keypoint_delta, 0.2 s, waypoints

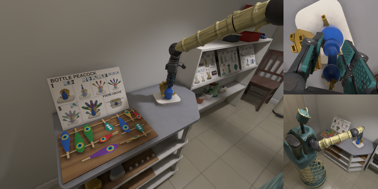R 231 431 852, 2 100 -1, -42 0 -91, 36. Base. Camera 1376, 2 54 84, 100 -4 0

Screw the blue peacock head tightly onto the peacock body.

R500511499500500501499500501 B500500500
